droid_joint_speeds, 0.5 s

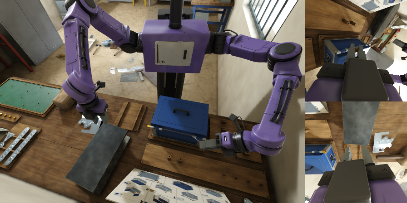R joints 153 26 13 95 -11 -77 38, 521 -299 243, 0 0 -100, 0 -100 0, 35. L joints 112 39 53 75 3 -78 32, 576 136 190, -12 -70 -70, 5 -71 70, 12. Torso joints 719. Base. Camera 815 -25 765, -62 -10 -78, -10 99 -4

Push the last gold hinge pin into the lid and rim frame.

[0.00, 0.00, 0.00, 0.00, 0.00, 0.00, 0.00, 0.63, 0.15, 0.10, -0.43, 0.02, 0.35, -0.10, 1.17, 1.00, 0.000, 0.000, 0.000, 0.000]
